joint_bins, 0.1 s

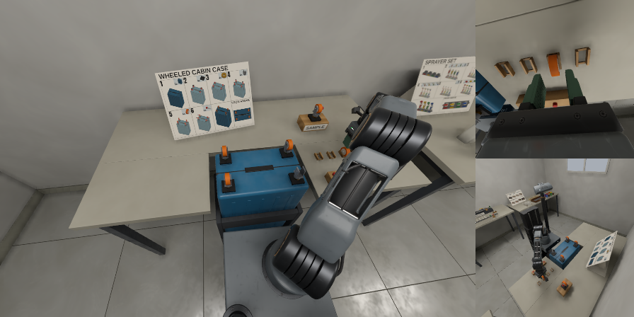R joints 43 40 74 0 66 -45, 465 -374 80, 0 0 -100, 4 -100 0, 37. Torso joints 389. Base. Head -5 52. Camera 15 159 609, 61 -6 -79, -9 -100 0

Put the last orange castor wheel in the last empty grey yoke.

128 129 129 128 126 128 100 128 128 128 128 128 128
